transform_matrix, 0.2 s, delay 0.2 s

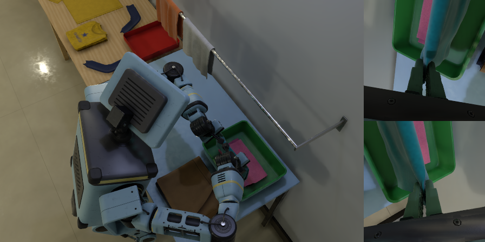R 561 -106 239, 53 15 -83, 81 21 55, 6. L 509 82 236, 53 14 -84, -81 -21 -55, 7. Base. Camera 107 -732 1730, 14 53 -84, 96 -27 -1
right matrix: -0.259 0.806 0.532 0.561 0.966 0.214 0.146 -0.106 0.004 0.552 -0.834 0.239; gripper: 0.006
left matrix: 0.251 -0.811 0.528 0.509 -0.968 -0.209 0.139 0.082 -0.002 -0.546 -0.838 0.236; gripper: 0.007
base: 0.000 0.000 0.000

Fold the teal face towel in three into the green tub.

right matrix: -0.259 0.722 0.641 0.621 0.966 0.197 0.168 -0.089 -0.005 0.663 -0.749 0.208; gripper: 0.005
left matrix: 0.245 -0.730 0.638 0.569 -0.970 -0.181 0.165 0.100 -0.005 -0.658 -0.753 0.204; gripper: 0.005
